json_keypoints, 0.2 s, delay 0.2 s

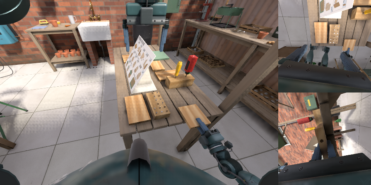R 393 -318 9, 98 21 0, 0 0 -100, 17. L 484 -19 368, 0 0 -100, 0 -100 0, 110. Base. Head 0 44. Camera 111 0 502, 72 0 -69, 0 -100 0
{"right": {"points": [276.0, -343.4, 9.2, 393.4, -318.1, 27.7, 393.3, -318.3, -9.8]}, "left": {"points": [484.5, -19.4, 487.8, 484.5, -84.4, 367.8, 484.5, 45.6, 367.7]}, "base": [0.0, 0.0, 0.000], "head": [0.000, 0.768]}

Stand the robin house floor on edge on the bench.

{"right": {"points": [274.8, -343.7, 12.5, 392.2, -318.3, 21.1, 392.0, -318.6, 1.1]}, "left": {"points": [484.9, -19.5, 487.4, 484.8, -84.6, 367.4, 484.8, 45.4, 367.4]}, "base": [0.0, -0.1, 0.000]}
